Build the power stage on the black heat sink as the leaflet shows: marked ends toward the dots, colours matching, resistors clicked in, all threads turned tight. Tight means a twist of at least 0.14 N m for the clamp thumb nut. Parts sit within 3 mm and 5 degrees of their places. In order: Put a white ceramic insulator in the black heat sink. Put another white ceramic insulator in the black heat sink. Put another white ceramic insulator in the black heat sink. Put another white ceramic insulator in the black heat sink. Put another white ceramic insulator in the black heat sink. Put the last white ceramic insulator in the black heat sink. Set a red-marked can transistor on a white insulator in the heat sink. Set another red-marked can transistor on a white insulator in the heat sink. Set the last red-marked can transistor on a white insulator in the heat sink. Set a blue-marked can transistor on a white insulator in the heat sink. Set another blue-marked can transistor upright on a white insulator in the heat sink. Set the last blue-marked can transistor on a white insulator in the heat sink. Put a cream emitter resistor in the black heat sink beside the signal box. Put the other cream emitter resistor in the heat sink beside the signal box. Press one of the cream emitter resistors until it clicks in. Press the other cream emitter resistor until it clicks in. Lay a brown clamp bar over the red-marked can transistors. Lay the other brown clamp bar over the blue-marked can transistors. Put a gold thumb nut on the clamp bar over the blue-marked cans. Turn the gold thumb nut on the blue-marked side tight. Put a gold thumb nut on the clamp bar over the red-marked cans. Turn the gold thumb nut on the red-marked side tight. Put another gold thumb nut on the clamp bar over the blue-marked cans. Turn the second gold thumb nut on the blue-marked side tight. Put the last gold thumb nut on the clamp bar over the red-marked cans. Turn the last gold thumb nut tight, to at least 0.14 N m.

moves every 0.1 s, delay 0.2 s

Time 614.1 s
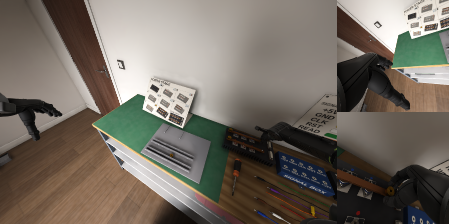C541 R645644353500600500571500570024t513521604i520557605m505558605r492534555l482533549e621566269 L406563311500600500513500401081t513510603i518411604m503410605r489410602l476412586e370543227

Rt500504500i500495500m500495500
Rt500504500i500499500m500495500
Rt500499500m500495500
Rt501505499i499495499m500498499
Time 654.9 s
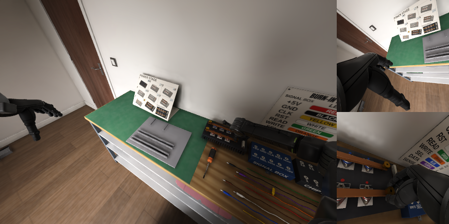C540 R606644356500600500590500544013t511526604i520552605m505551605r491536547l481535543e614569282 L406563311500600500513500401081t513510603i518411604m503410605r489410602l476412586e370543227

R498498501500496500500t499500500i500501500m500501500
R499498501500485500500t500499500
R499499501500472500500t501498500i500501500m500501500
R500499499500455500500t501498500i500502500m500501500
R500499498500443500500t501497500i500504500m500503500
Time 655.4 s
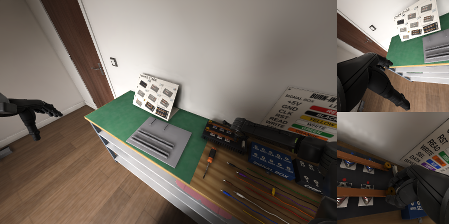C541 R606644356500600500585500553016t509524604i520553606m505553605r491536547l481535543e616568279 L406563311500600499513499401081t513510603i518411604m503410605r489410602l476412586e370543227

R501499497500437500500m500503499
R501500497500437500500i500503500r500499501l500499501
R501499498501443500500t501500500m500502500r501498503l500500502
R501498500501450500500t502500500r500499505l500499503e502492498
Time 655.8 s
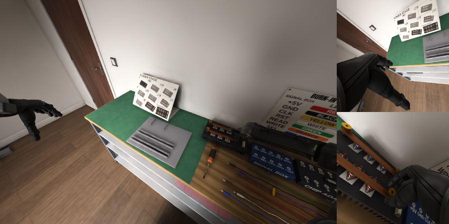C540 R606644356500600499537501593023t510521604i520557606m505556605r491536547l481535543e621564270 L406563311500600500513500401081t513510603i518411604m503410605r489410602l476412586e370543227

R502498501502457500500m501501501r500499503l501498505
R503497502502459500500r500500502
R502498501501456500500r500500502l500500502
R500498500501452501500l500500501
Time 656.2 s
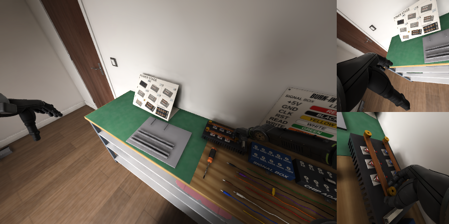C541 R606644355500600499479502598024t512521604i520558606m505558605r491534551l482533547e621563270 L406563311500600500513500401081t513510603i518411604m503410605r489410602l476412586e370543227

R498498500501446502500r500500502l500500501
R498498500501439502500r500500502
R498498500501441502500
R498498499501459502500r500500502l501500501
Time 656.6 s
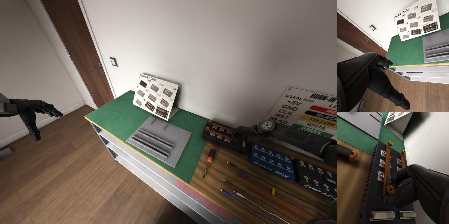C540 R607644356501600499430502572024t512521604i520558606m506558606r492534553l482533549e617569277 L406563311500600500513500401081t513510603i518411604m503410605r489410602l476412586e370543227

hold
hold
hold
hold
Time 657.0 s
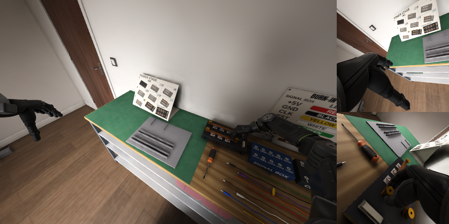C541 R607644356499600500406499535024t512521604i520558606m506558606r492534556l482533550e611573284 L406564311500600499513499401081t513510603i518411604m503410605r489410602l476412586e371543226

hold
hold
Rt500503501i500495500m500495500
Rt500504501i500494500m500494500
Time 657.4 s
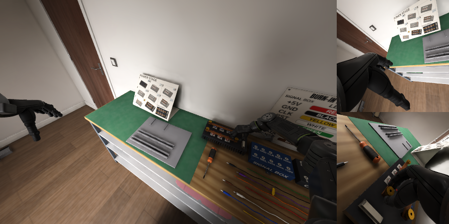C541 R607644356500600500406500534024t512521604i520558606m506558606r492534556l482533550e611573285 L406563311500600500513500401081t513510603i518411604m503410605r489410602l476412586e370543227

Rt500504500i500494500m500494500
Rt500506500i500494500m500494500
Rt500502500i500499500m500494500
Rt501504499i500497499m500498499
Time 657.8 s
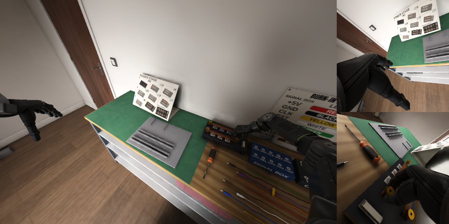C541 R607644356500600500406500534016t512524605i520553606m506552606r492534556l482533550e611573285 L406563311500600500513500401081t513510603i518411604m503410605r489410602l476412586e370543227

Rt501509497i499495498m499497498r500500499l500500499
Rt502514495i499493497m499495496r500500497l500500498
R500499499500508500500t501511497i499494498m500496498
R500499499500528499500m500496498l501500498
R499499499500547499500t502510497r500500498l501500498
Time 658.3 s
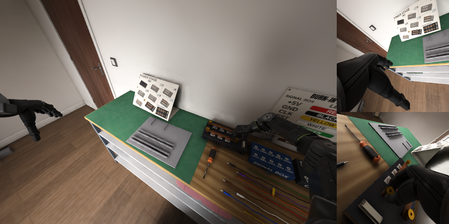C541 R607644356500600500406500534013t512526604i520552605m505551605r492534554l482533549e611573284 L406563311500600500513500401081t513510603i518411604m503410605r489410602l476412586e370543226

R499499498501557500500t502511497i499493498m500495498r500500498
R500499498501558500500t502512496i499492498r500500498l500500498
R499499498502553501500t502514496m500494498r500500498l500500498
R498499499502547501500i498491497r500500498
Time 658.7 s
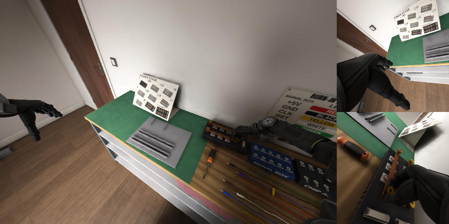C540 R607644356502600498435502576013t512526604i520552605m506551605r492534552l483533547e620567273 L406563311500600500513500401081t513510603i518411604m503410605r489410602l476412586e370543227

R497499499502542501500t503513496r500500498l500500498
R497499499502543501500m499493497r500501498
R498499499502547501500
R498498500502553500500
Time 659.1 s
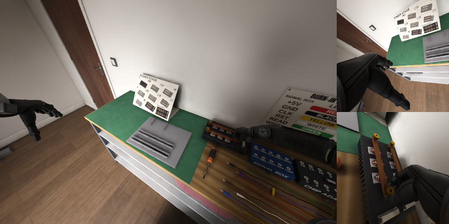C541 R607644355501600498484502599013t510526604i520551605m506551605r492534549l482533544e622563269 L406563311500600499513499401081t513510603i518411604m503410605r489410602l476412586e370543227

R498498500502559499500
R498498500502564499500t505513496r500501499l500501499
R498498501502566499500e480514534
R498498501501561499500
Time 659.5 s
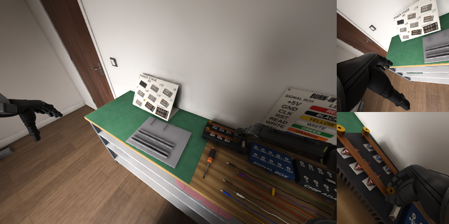C540 R606644355499600499545502590013t510526604i520552605m505551605r492535548l482533544e620566272 L406563311500600500513500401081t513510603i518411604m503410605r489410602l476412586e370543227

R498498500500541498500
R498498500500521499500
hold
Rt506514496r499501499l500501500
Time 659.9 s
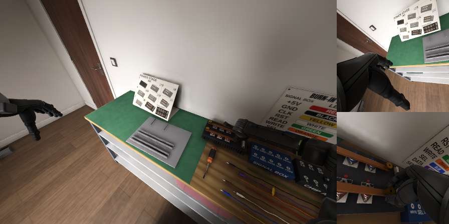C541 R606644355500600500588500547013t511526604i520551605m505551605r492535547l482534543e615569281 L406563311500600500513500401081t513510603i518411604m503410605r489410602l476412586e370543227

hold
Rt506513497i499493498m500494498
Rt502506499i499497499m500497499
R498498501500498499500t499500500i500500499m500501500r501499500l500499500
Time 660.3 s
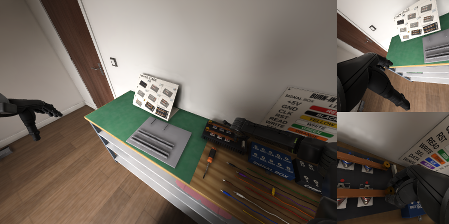C540 R606644356499600500590500544013t511526604i520551605m505551605r491536547l482535543e614570281 L406563311500600500513500401081t513510603i518411604m503410605r489410602l476412586e370543227

R498499501500489500500t500499500i500501500
R499499501500476500500t500498500i500501500m500501500
R500499500500460500500t501498499i500502500m500501499
R500499499500445500500t501496499i500504500m500503499
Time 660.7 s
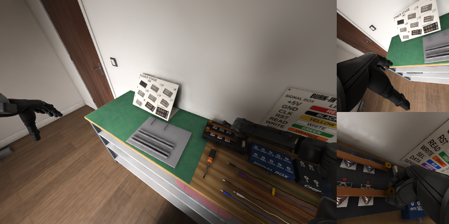C541 R606644356500600500584500554017t510524605i520553605m505553606r492535547l481534543e616569279 L406563311500600499513499401081t513510603i518411604m503410605r489410602l476412586e370543227

R500499498500437500500t501496500i500505500m500505499r500499503l500500501
R500500497500435500500t501497500l501499504
R501499498501440500500t502500500m500502500r499499506
R502498499501448500500t501501500l501498503
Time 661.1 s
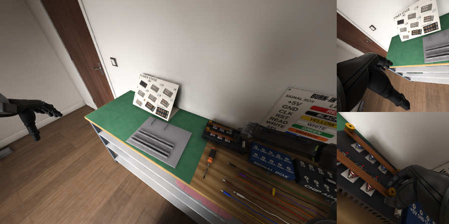C540 R606644356500600498532502595025t511520604i520558605m505558605r492534549l482534544e621565271 L406563311500600500513500401081t513510603i518411604m503410605r489410602l476412586e370543227

R502497500502455500500l500500504
R502497501502458500500r500500502l500500503
R502498501501457500500r500500502
R501498501501453501500
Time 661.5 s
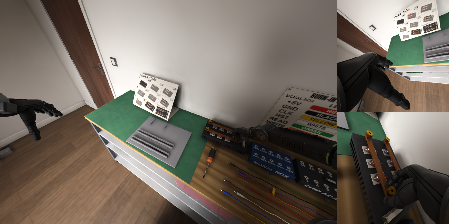C541 R606644355501600499476502597025t512521604i520558605m505558605r491534554l482533549e622564269 L406563311500600500513500401081t513510603i518411604m503410605r489410602l476412586e370543227

R499498500501449502500r500500501
R498498500502442502500
R498498500502439502500
R498498499501454501500
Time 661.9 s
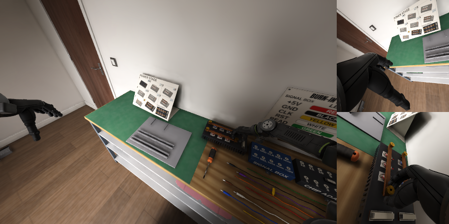C540 R607644356501600499427502569025t512521604i520558605m505558605r492534555l482533550e618569275 L406563311500600500513500401081t513510603i518411604m503410605r489410602l476412586e370543227

R497498499501474501500
R499498498500490500500
hold
R500499498
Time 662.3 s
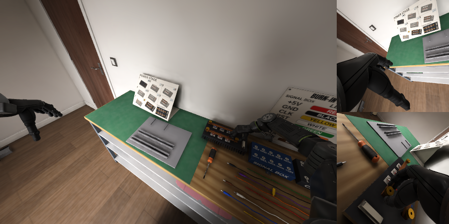C541 R607644356500600501406499534025t512521604i520558605m505558605r492534555l482533550e611574283 L406563311500600499513499401081t513510603i518411604m503410605r489410602l476412586e371543226

hold
Rt500504500i500495500m500496500
hold
Ri500495500m500496500
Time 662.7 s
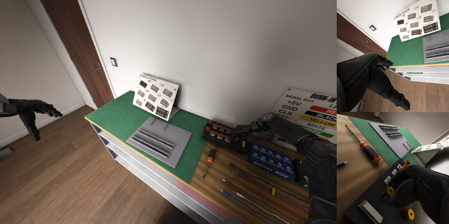C541 R606644356500600500406500534023t512522604i520558605m505557605r492534555l482533550e611574284 L406563311500600500513500401081t513510603i518411604m503410605r489410602l476412586e370543227

Rt500499500i500494500m500496500
Ri500494500m500496500
Ri500499499m500496500
Ri499500499m500495500
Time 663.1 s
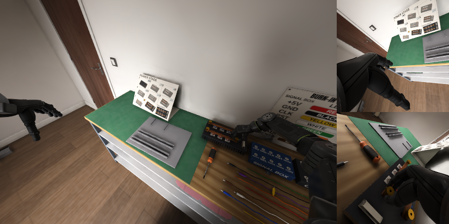C541 R606644356500600500406500534017t512523604i521552606m505552605r492534555l482533550e611574284 L406563311500600500513500401081t513510603i518411604m503410605r489410602l476412586e370543227

Rt501501500i499497499m501500500
Rt501507499i499494499m500498499
Rt501511497i499491498m500496497r500500497l501500498
R500500499500512500500t501509498i499493498
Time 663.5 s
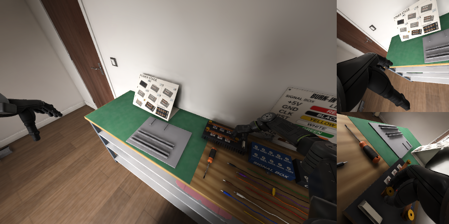C541 R606644356500600500406500534016t512523604i520551606m506551605r492534555l482533550e611574284 L406563311500600500513500401081t513510603i518411604m503410605r489410602l476412586e371543227

R500500499500532500500i499493498m500496498e521486474
R500499498500550500500t502509498i498492498r500500498l501500498
R500499497500558500500t502511497r500500498
R500500497501558500500t502512497i498491497m499495498r500500498l500500498
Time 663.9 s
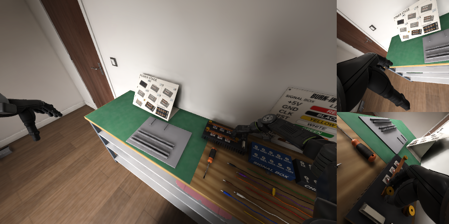C541 R607644356501600499419501559014t512524604i521550606m506550604r492534552l483533547e616570278 L406563311500600500513500401081t513510603i518411604m503410605r489410602l476412586e371543227

R499500498502552501500r500500498l500500498
R498499498502546501500i498490496r500500498
R498499498502542501500r500501498l500501498
R498499498501544501500
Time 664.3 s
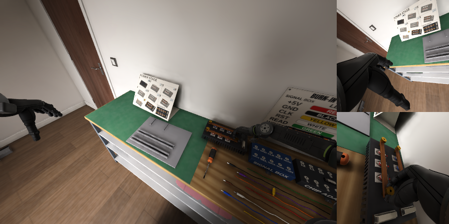C541 R607644356501600498470502595013t511525604i521551606m505551605r492533550l482533545e622564270 L406563311500600499513499401081t513510603i518411604m503410605r489410602l476412586e371543227

R498499499502548500500
R498499499502554500500t505510497r500501499l500501499
R498498500502560499500
R498498500502564499500
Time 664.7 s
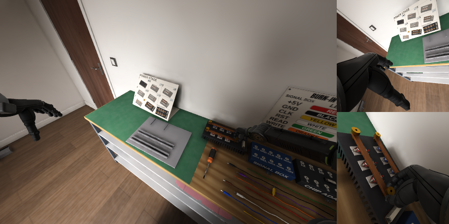C541 R606644355499600498523502597013t510525604i520551606m505552605r492535548l482534543e621564269 L406563311500600500513500401081t513510603i518411604m503410605r489410602l476412586e370543226

R498498500502566499500
R498498500501557499500i498490497r499501499
R498498499501537499500e484508524
R497498499500518499500
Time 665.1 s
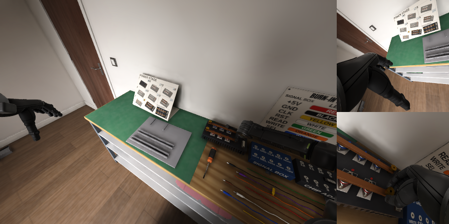C541 R606644356499600500582501558014t511524604i520550605m505551605r492535547l482535543e616569278 L406563311500600500513500401081t513510603i518411604m503410605r489410602l476412586e370543227

hold
hold
hold
R498499500500499500500t503509498i498492497m500495498
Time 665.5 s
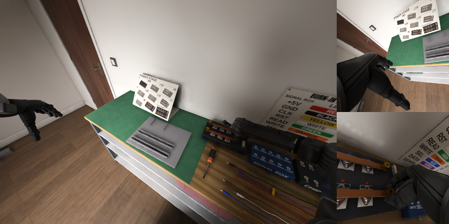C541 R606644355500600500590500544014t512525604i520550606m505551605r491536547l482535543e614570281 L406563311500600500513500401081t513510603i518411604m503410605r489410602l476412586e370543227

R498499500500496500500t500503499i499497499m500498499
R498499499500485500500t499499500i500501500m500501500
R498499499500472500500t499498500i500501500m500501500
R499499499500455500500t499498500i500502500m500501500
R500499499500442500500t499497500i500502500m500502500
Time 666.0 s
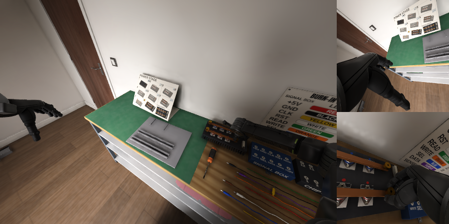C541 R606644356500600500585500552016t513524604i520552606m505553605r491536547l482535543e616569279 L406563311500600500513500401081t513510603i518411604m503410605r489410602l476412586e370543227

R500499498500436500500t499496500i500503500m500503500
R500499498500435500500t500498500m500503499
R501498498501441500500t500501500
R501497500502449501500t501501501i500504500m500502500r500500502l500500502
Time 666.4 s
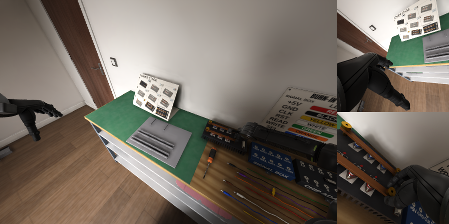C540 R606644355500600498536502593022t512521604i520554606m504556605r491536547l482535543e621565270 L406563311500600500513500401081t513510603i518411604m503410605r489410602l476412586e370543227

R502497501503456501500t500501500m500501500
R502498501502458501500i500502499r500500502
R501498501502455500500
R499498500501452501500r500499501
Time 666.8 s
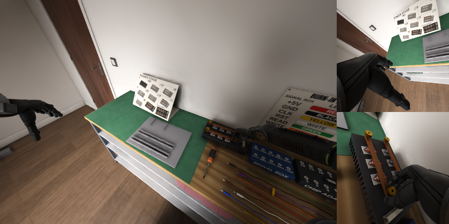C541 R606644355500600498478502597025t512521604i520559606m504558605r491536549l481535544e621564269 L406563311500600500513499401081t513510603i518411604m503410605r489410602l476412586e370543227

R498498500502446501500l500500501
R498498500501439502500t501499500r500500502
R498498500501443502500i500499500m501500500r500500503l501498503
R498498499501462502500
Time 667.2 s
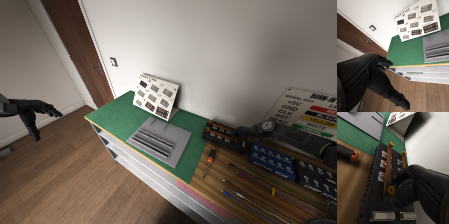C540 R607644356501600499429502570024t512522604i520559605m504558605r491535550l481535545e617570277 L406563311500600500513500401081t513510603i518411604m503410605r489410602l476412586e370543227

Rl500499502
Rr500500502l500500501
R500498498500498499500l500500501
Rl501500501
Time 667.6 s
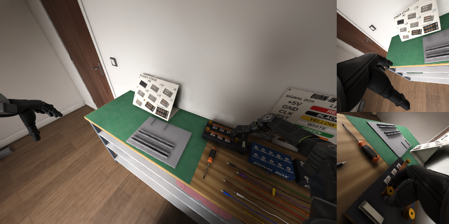C541 R607644355499600500406499535025t513521604i520558605m505558605r491535553l482533548e611574283 L406563311500600499513499401081t513510603i518411604m503410605r489410602l476412586e371543226

Rl501500501
Rt500501500i500498500m500499500r500499501l501500501
Rt500503500i500496500m500496500l500500501
Ri500496500
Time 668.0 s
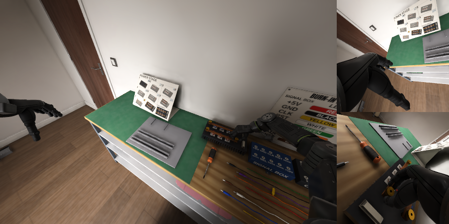C541 R606644356500600500406500534025t513521604i520558605m505558605r491535554l482533549e611574284 L406563311500600500513500401081t513510603i518411604m503410605r489410602l476412586e370543227

Rt500503500i500495500m500496500
Rt500503500i500495500m500496500
Ri500495500m500496500
Rt500499500i500499500m499500500
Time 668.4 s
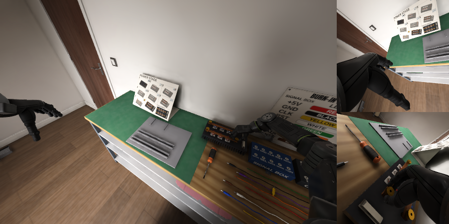C541 R606644356500600500406500534018t513523604i520553605m505554605r491534555l482533550e611574284 L406563311500600500513500401081t513510603i518411604m503410605r489410602l476412586e370543227

Rt500505499i499498499m500499499
Rt501510497i499496498m500497498r500500498l501500498
Rt501513497i499494498m500495498
R500499499500503500500i499494498r500500497
R499499499500520500500i499493498m500494498l501500498
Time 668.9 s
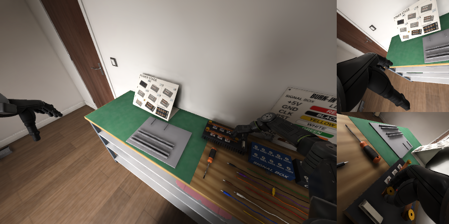C541 R606644356500600500406500534014t513525604i520551605m505552605r491534554l482533549e611574284 L406563311500600500513500401081t513510603i518411604m503410605r489410602l476412586e370543227

R499500499500540500500t501511497r500500498
R500499499500554500500r500500498l500500498
R500499498501558500500t501512496r500500498l500500498e523476468
R500499499501555500500
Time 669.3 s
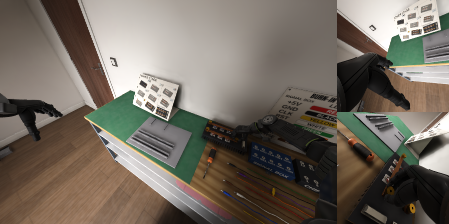C541 R607644356501600499424502565014t512525604i521551605m506552605r492534551l483533547e617571276 L406563311500600500513500401081t513510603i518411604m503410605r489410602l476412586e371543227

R499499499502550501500r500500498l500501498
R498500499502545501500
R498500499502544502500
R498499499502547501500t504511497m499494498r500501498l500501499
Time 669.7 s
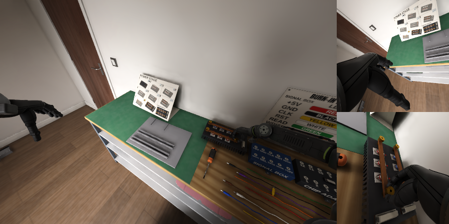C540 R607644356501600498475502597013t511526604i521551605m506552605r492534549l482534544e622564269 L406564311500600499513499401081t513510603i518411604m503410605r489410602l476412586e371543227

R499499500502551500500
R499499500502557499500
R499499501502563499500
R499499500501566499500
